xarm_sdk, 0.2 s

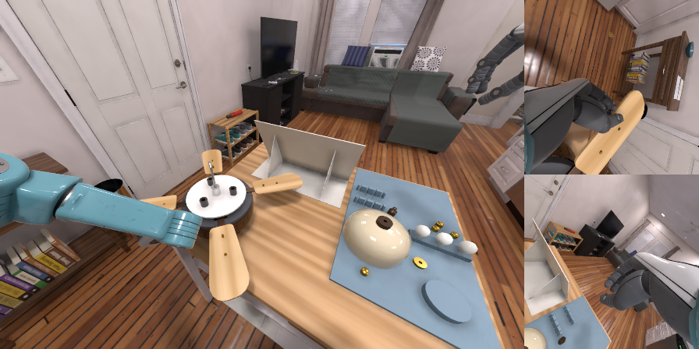R 507 -392 464, 34 -1 -94, 94 -5 34, 14, tips 15 32 125, 21 61 125, 4 62 125. L 490 347 131, 75 66 -3, 36 -37 86, 0, tips 21 -40 123, 21 -58 125, 5 -50 118. Base. Head 0 39. Camera 174 0 544, 78 0 -63, 0 -100 0
right.set_servo_cartesian([507.4, -391.7, 464.5, 160.1, -0.1, 87.2])
right.set_gripper_position(127)
right.move_thumb(15.1, 32.0, 124.7)
right.move_index(20.8, 61.0, 125.2)
right.move_middle(4.3, 61.6, 125.0)
left.set_servo_cartesian([490.0, 347.4, 130.7, 91.9, -31.0, 130.3])
left.set_gripper_position(0)
left.move_thumb(20.7, -40.2, 122.8)
left.move_index(21.3, -57.8, 124.6)
left.move_middle(5.4, -49.6, 118.3)
base.move(0.0, 0.0, 0.0)
head.move(0.0, 39.0)

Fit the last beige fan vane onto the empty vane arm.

right.set_servo_cartesian([507.2, -391.7, 464.8, 160.1, -0.1, 87.2])
right.set_gripper_position(125)
right.move_thumb(15.6, 31.9, 124.7)
right.move_index(20.9, 60.8, 125.0)
right.move_middle(4.3, 61.7, 125.0)
left.set_servo_cartesian([490.1, 347.4, 126.0, 91.9, -31.0, 130.3])
left.move_thumb(17.0, -55.2, 116.7)
left.move_index(21.6, -50.8, 122.6)
left.move_middle(5.2, -44.2, 115.0)
base.move(0.1, 0.0, 0.0)
head.move(-0.1, 39.1)
